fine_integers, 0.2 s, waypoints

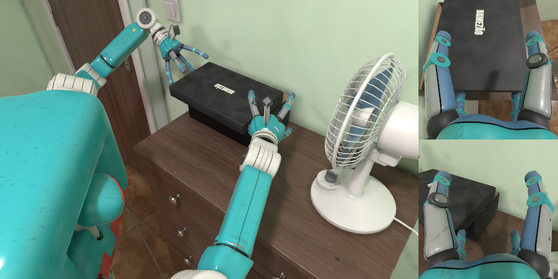R 504 292 197, 30 95 -11, 68 -29 -68, 126, tips 0 -73 123, 72 0 123, 0 72 123, -72 0 123. L 284 559 197, 57 -53 -63, -21 -83 51, 126, tips 0 73 123, 73 0 123, 0 -73 123, -75 0 122. Camera 345 -348 673, -1 76 -65, 100 -4 -6
50429,29195,19713,-16920,-4476,-8368,12610,0,-7282,12310,7239,0,12327,0,7241,12327,-7196,0,12329,28413,55875,19670,24095,-318,8504,12610,0,7293,12315,7322,0,12311,0,-7326,12285,-7452,0,12230

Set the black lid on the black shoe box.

50638,30011,19945,-16795,-4270,-8260,12610,0,-7253,12323,7235,0,12329,0,7235,12329,-7793,0,12072,28960,56021,19699,23961,-249,8696,11836,0,7213,12296,7313,0,12318,0,-6587,12558,-6186,0,12688
